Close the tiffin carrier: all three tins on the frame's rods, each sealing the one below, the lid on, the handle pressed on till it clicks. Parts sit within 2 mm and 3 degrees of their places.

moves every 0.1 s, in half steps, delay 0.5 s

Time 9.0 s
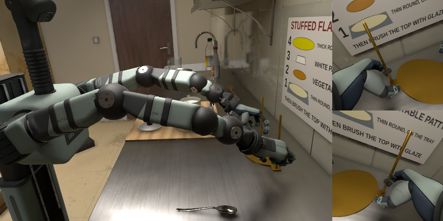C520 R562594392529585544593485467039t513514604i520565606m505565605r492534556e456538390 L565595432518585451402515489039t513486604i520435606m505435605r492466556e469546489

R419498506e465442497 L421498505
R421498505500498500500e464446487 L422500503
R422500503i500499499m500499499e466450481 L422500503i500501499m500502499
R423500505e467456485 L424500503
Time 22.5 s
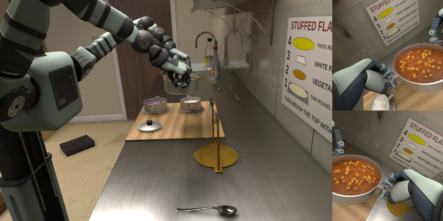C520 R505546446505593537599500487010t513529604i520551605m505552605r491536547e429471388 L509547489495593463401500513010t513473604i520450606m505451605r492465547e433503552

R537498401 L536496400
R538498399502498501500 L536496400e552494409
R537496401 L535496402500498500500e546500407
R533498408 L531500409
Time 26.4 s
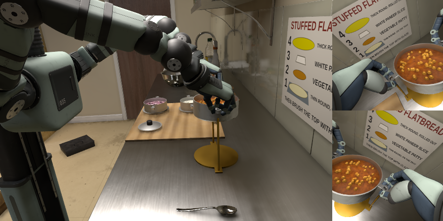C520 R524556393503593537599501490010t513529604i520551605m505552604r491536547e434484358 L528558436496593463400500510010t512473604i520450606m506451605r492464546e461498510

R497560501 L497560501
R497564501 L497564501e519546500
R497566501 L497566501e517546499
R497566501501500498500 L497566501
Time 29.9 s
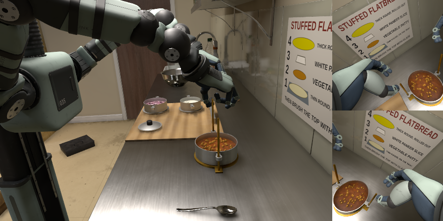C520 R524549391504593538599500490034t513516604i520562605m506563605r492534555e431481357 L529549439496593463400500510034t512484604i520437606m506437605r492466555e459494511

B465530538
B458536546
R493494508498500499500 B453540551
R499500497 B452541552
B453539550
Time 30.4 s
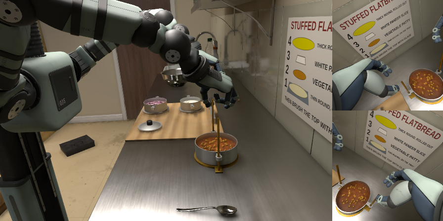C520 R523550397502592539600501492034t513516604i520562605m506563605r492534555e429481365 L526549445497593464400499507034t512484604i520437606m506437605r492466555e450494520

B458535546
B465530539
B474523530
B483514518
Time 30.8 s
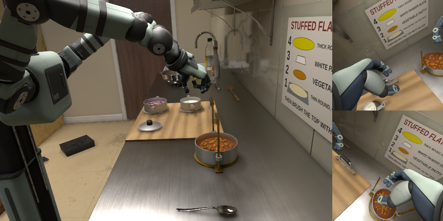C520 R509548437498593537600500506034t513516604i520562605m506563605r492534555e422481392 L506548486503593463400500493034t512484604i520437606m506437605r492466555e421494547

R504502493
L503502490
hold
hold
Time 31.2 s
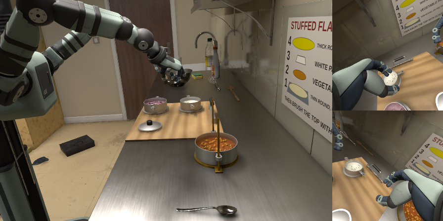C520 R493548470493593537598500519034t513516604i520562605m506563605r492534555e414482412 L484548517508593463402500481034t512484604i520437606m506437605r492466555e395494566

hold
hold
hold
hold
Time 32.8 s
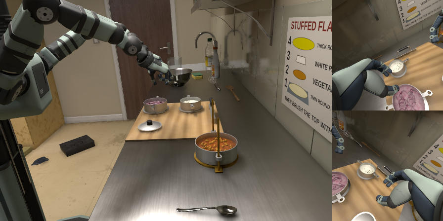C520 R482557491498593537600500505034t513516604i520562605m506563605r492534555e413479427 L478559535502593463400500494034t512484604i520437606m506437605r492466555e388501579

R489566513 L496554513500504500500
R496548501 L497540503
R499524496 L496520499
L497504497
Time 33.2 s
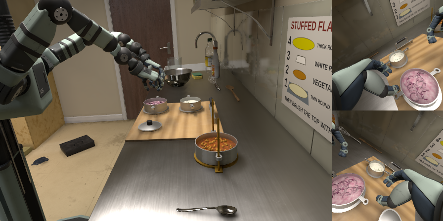C520 R474567505503593537600500492034t513516604i520562605m506563605r492534555e415483444 L476570547497593463400500507034t512484604i520437606m506437605r492466555e386509585

hold
L499498497500502500500
hold
hold
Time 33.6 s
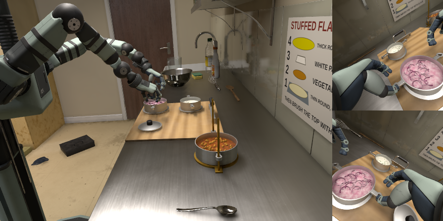C520 R472580507504593537599500490034t513516604i520562605m506563605r492534555e418489449 L476581550496593463400500510034t512484604i520437606m506437605r492466555e387513586

hold
R497498497
hold
R497498495 L497496495
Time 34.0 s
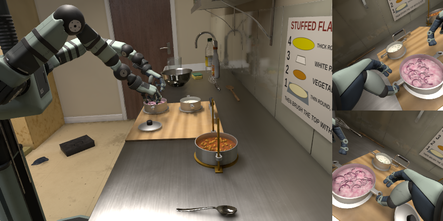C520 R472580507504593537600500490034t513516604i520562605m506563605r492534555e418489449 L476581550496593463401500511034t512484604i520437606m506437605r492466555e387513586

hold
hold
hold
R498512499 L496514499
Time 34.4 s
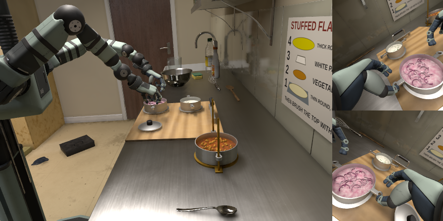C520 R472581507504593537600500490034t513516604i520562605m506563605r492534555e418489449 L476581550496593463401500511034t512484604i520437606m506437605r492466555e387513586

R496524501502502501500 L494528500500498500500
R496530499 L496534501e506524502
R498526499 L498530499e508526500
R499524497 L499526497
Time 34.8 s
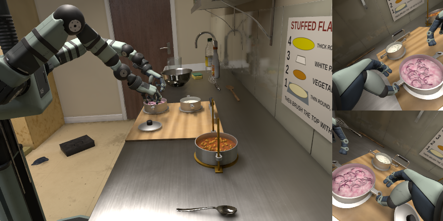C520 R472581507504593537600500490034t513516604i520562605m506563605r492534555e418489448 L476581550496593463401500511034t512484604i520437606m506437605r492466555e387513586

R499520497 L497520497
L497510497
R497502497
hold
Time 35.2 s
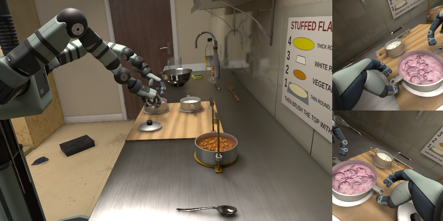C520 R472586507504593537599500489034t513516604i520562605m506563605r492534555e420492450 L475588550496593463400500510034t512484604i520437606m506437605r492466555e388517587

hold
Rt500501501i500499501m500498500 Lt500498500i500503500m500502500
Rt500504501i500496501m500494500 Lt500495500i500506500m500505500
Rt500508500i500492500m500491500 Lt500492500i500509500m500508500
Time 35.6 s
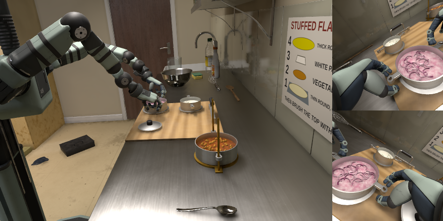C520 R472589507504593538599500489034t513516604i520562605m506563605r492534555e421494451 L475591550496593462400500510034t512484604i520437606m506437605r492466555e388519587

Rt499510500i500490500m500490500 Lt500490500i500508500m500510500
Rt499510500m500494500 Lt500490500i500506500m500505500
Rt500504500i500494500m500495500 Lt500497500i500505500m500505500
Rt500500499i500498499m500498499 Lt500501500i500502500m500501500
Rt501507497i499495498m499495497 Lt501494498i499504498m499505498r500500499
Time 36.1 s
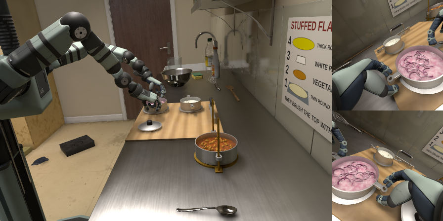C520 R472589507504593538599500489028t513518605i520560606m506559605r492534555e421494451 L475591550496593462400500510027t513481604i520442606m506441605r492466555e388519587

Rt502515495i499493497m499493496r500500498 Lt502486495i499506497m499507496r500500497
Rt502519493i498492497m499492496 Lt502482493i499508497m499508496
R499496497t502515495i499493498m500494498r500500497 L499494497r500500498
R499484497t501512497i499494499m500495499 L499482497t501484494i498508497m500507497r500500498
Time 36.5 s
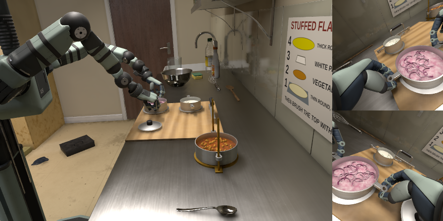C520 R472589507504593538599500489013t512526605i520551606m506552606r492534555e421494451 L475590550496593462400500510013t512474605i520449606m506447606r492466555e388519587

R499468497i499494498r500500498 L499468497i498509497r500500498
R497456497r500500498 L497456497r500500498
R497446497m500494497r500500498 L497444497r500500498
R497428497t501513495i498493497r500500498 L497428497
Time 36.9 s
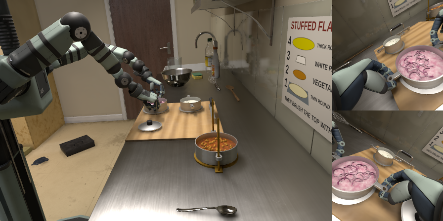C520 R472589507504593538599500489010t513528604i520550605m505550604r492534553e421494451 L475591550496593462400500510010t513472604i520450605m505449604r492466553e388519587

R501414496500498500500t501515494i498492497m500493496r500501498 L499414496r500499498
R509406492t502517493i498491497r500501498 L504406493500498500500
R521404488500496500500t502517494 L512404489500496500500
R537408482500492500500r500501499 L524408484500492500500
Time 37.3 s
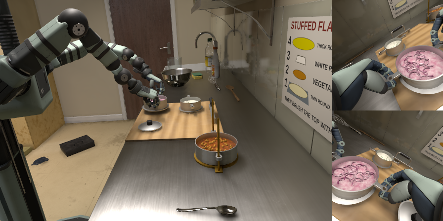C520 R472583507504593538599500489010t513527604i520551605m505550605r492534551e418489449 L475584550496593462400500510010t513472604i520450605m505449604r492466550e387514587

R551416476500488500500r500501499 L534416479502490501500r500499499
R565428474500486500500 L544428474502486501500
R572440472501484498500 L546438473500484500500
R567452473501486498500 L544450474501486498500
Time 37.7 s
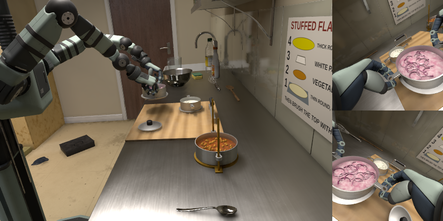C520 R474565507503593538600500490010t513528604i520551605m505550605r492535548e412480443 L476567550497593462400500509010t513472604i520450605m505449604r492465548e385505584

R557462478500488500500 L536460478501488498500
R541472483502492501500 L526472485500490500500
R526478489503494499500 L516480490500494500500
R511488493 L506488494
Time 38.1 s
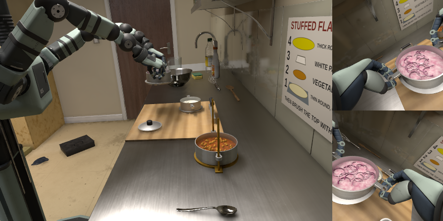C520 R485549503500593537600500499010t513528604i520551605m505550605r492536547e412479437 L485551546500593463400500500010t513472604i520450605m505449604r492464547e391498574

R501494496
hold
Lt500485495
hold
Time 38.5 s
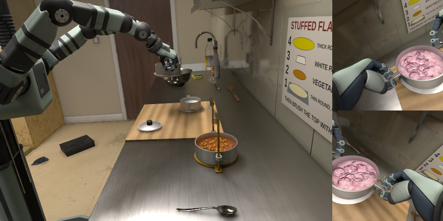C520 R497542498497592538600501507010t513528604i520551605m505550605r492536547e416482436 L493543542503593463400500492010t513472604i520450605m505449604r492464547e395497565

hold
L496500501
hold
L494498500
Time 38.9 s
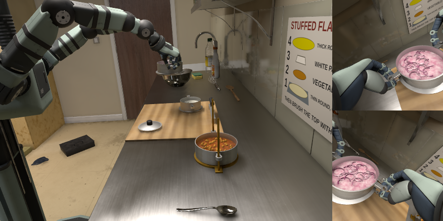C520 R498541498497592538600500508010t513528604i520551605m505550605r492536547e416483436 L494543541503593463400500492010t513472604i520450605m505449604r492464547e396497565

hold
Rt501516494m499493497
hold
B501497498
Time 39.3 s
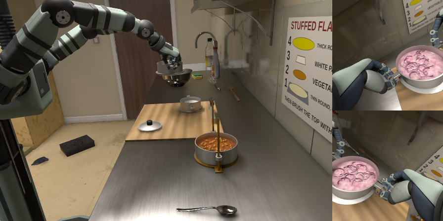C520 R498541498497592538600500508010t513528604i520551605m505550605r492536547e416483436 L494543541503593463400500492010t513472604i520450605m505449604r492464547e396497565

B503488491
R497498495500500500500 B506474482
B508461472
B510450464
Lt499484494i498510496m500506498 B512443459
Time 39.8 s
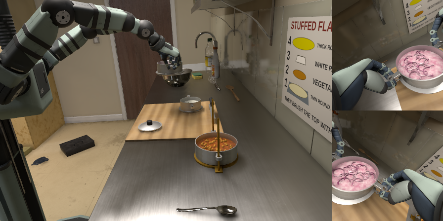C520 R498541498497592538600500508010t512528604i520551605m505550605r492536547e416483436 L493543541503593463400500492010t513472604i520450605m505449604r492464547e396497565

R496496492 B513439456
B513439456
B512441458
B510448463
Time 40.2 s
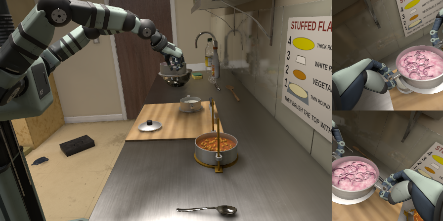C520 R503541478499593537600500502010t512528604i520551605m504550605r492536547e419483416 L502543521501593462400500498010t513472604i520450605m505449604r492464547e409497545

B508458469
B507470478
B504483488
hold
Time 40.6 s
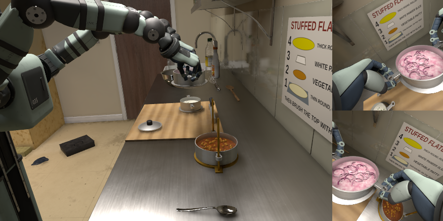C520 R513541431504592538599500489010t512528604i520551605m504550605r492536547e420482382 L516543474496593463401500511010t513472604i520450605m505449605r492464547e426497512

Rt500516494
hold
L496498499
hold
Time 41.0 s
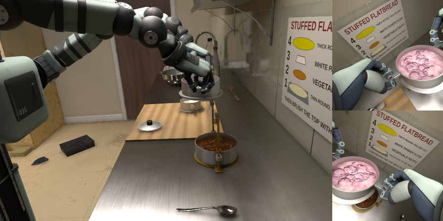C520 R514541399507592538598500481010t512528604i520551605m504550605r492536547e419482363 L521543442493593464402500519010t512472604i520450605m505449605r492464547e434497492

hold
hold
hold
hold
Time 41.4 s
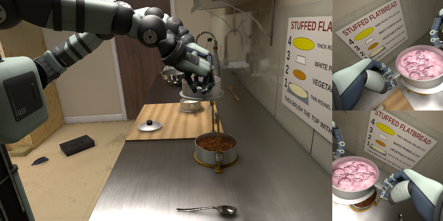C520 R514541402507593537598500481010t512528604i520551605m504550605r492536547e419483363 L521543445493593463402500519010t512472604i520450605m505449605r492464547e434497492

hold
R520498483500496500500 L511498487500496500500
R543498470500490500500 L527498473500490500500
R554508460500488500500 L537508463500488500500
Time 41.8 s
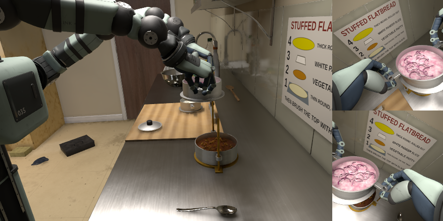C520 R514541400507592537598500481010t512528604i520551605m504550605r492536547e419483363 L522543443493593464402500519010t512472604i520450605m505449605r492464547e434497492

R552518462500488500500 L534518467500488500500
R530524478 L517524480
R506522494 L501522496
R493512502 L490512505499500497500
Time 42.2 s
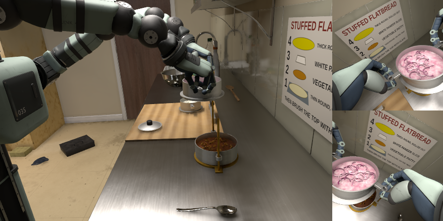C520 R517541399507593537599500483010t512528604i520551605m504550605r492536547e422486363 L523543442494593463401500517010t512472604i520450605m505449605r492464547e436498487

hold
Ri499490496m501494498
hold
L498500499
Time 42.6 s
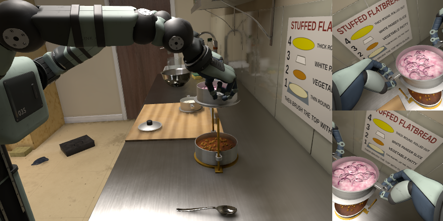C520 R527546393503593538599501489010t512528604i520551605m504550605r492536547e427494363 L530548436495593463401499510010t512472604i520450605m505449605r492464547e438503479

hold
hold
hold
hold
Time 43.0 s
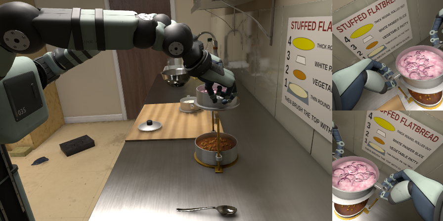C520 R526546393504593537599500489010t512528604i520550605m505550605r492536547e427494363 L529548437496593463400500510010t512472604i520450605m505449605r492464547e438503480

hold
R492518500 L489520501
R487540500 L485540500
R487546500 L487546500
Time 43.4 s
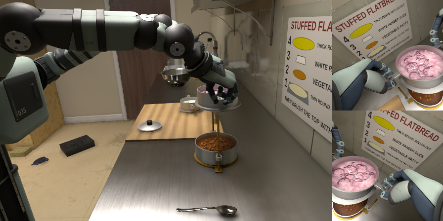C520 R526547393504593537599500489010t512528604i521550605m506550605r492536547e427494363 L530549436496593463400500510010t512472604i520450605m505449605r492464547e438503480

R492540500 L489538501
R494530498 L492530500
R494524498 L494522500
R496520499501498498500t502516494i497490496 L494522500
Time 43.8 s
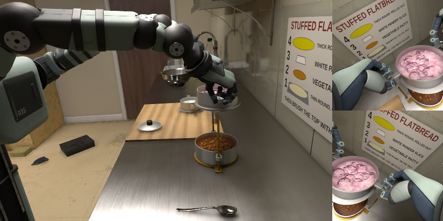C520 R525550393504593537599500489010t512528604i521550605m506550605r492536547e427495362 L529552436496593463400500510010t512472604i520450605m505449605r492464547e439504483

R496526501 L496526501
R496544501 L496542501
R496560499 L496558501
R498566499 L496566501
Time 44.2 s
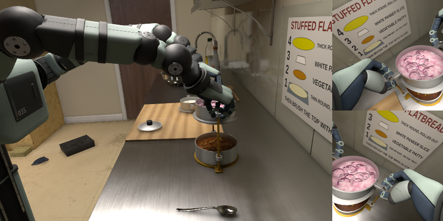C520 R525558393504593537599500489010t512528604i521550605m506550605r492536547e428497361 L528560436496593463400500510010t512472604i520450605m505449605r492464547e439506486

R498560499 L497562501
R496546499 L496546501
R496528499 L494530500
R496512501 L493512502
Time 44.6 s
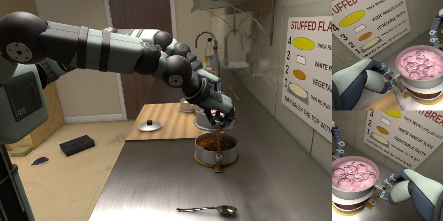C520 R525566393504593537599500490010t512528604i520550605m506550605r492536547e430501360 L528567436496593463400500510010t512472604i520450605m505449605r492464547e441510487

L496502501
hold
hold
R496498499
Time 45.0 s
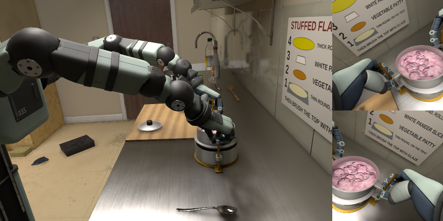C520 R525579393504593538600500490010t512528604i520550605m506550605r492536547e433507360 L528580436496593463400500510010t512472604i520450605m505449605r492464547e442516487

hold
hold
hold
hold
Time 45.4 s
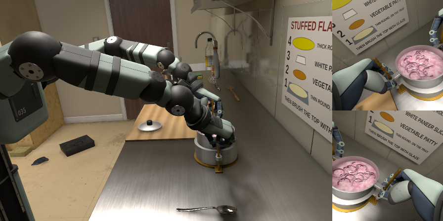C520 R525579393504593537600500490010t512527604i520550605m506550605r492536547e433507360 L528581436496593463400500510010t512472604i520450605m505449605r492464547e442516487

Rt501508498i499495499m500497499 Lt500492498i499505499m500503499
R496498499t499500500i500499500m500499500 L497496501t500501500i500501500m500501500
R497498497t500499500i500501500m500501500 L497496503i500499500m500499500
R497494497 L497492503
R494480492t500500499i500501500m500501500 L496478507t500500499i500499500m500499500
R495460488t500500499m500502500 L496458511i500499500m500498500
R495434490t500496500i500504499m500505500 L494432511t500504500i500495500m500495500
R495412496t500492501i500508500m500509500r500499504 L494408505t500508501i500491500m500492500r500501504
R494398498t500492501i500509500m500509500r500498505 L495394503t500508501i500491500m500492500r500502505
R496400499r500498505 L493396502t500506500r500502506
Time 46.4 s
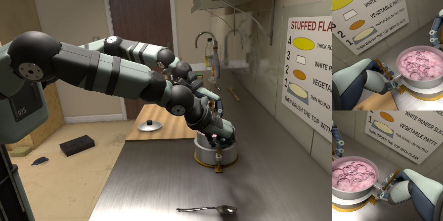C520 R525578392504593538600500490014t512525604i520553606m506551605r492536547e432506359 L528579437496593463401500510014t512475604i521448606m505448605r492464547e442515488

R496420499r500499504 L496416501i499497500m500497500r500501504
R496444499r500500503 L496440501r500500503
R499472497t501499500 L498470499
R498490499r500500501 L497490501
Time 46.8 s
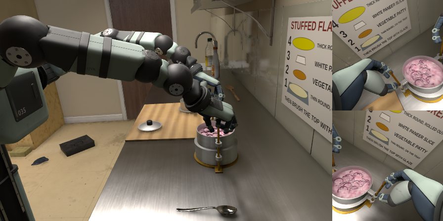C520 R524561391504593538599500490028t512519604i520560605m506560605r492534550e429498359 L528561438496593463401500510028t512481604i521440606m505440605r492465550e439506487

Rr500500501
hold
hold
hold
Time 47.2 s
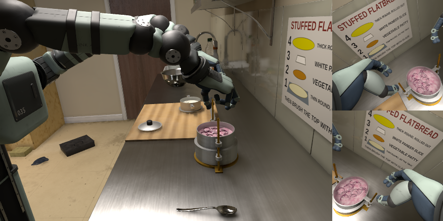C520 R524548390504593538599500490033t512517605i520562605m506562605r492534554e426493360 L528548439496593463401500510033t512484604i520438606m505437605r492466555e437501484

L496500501
hold
R498500499
L496500501
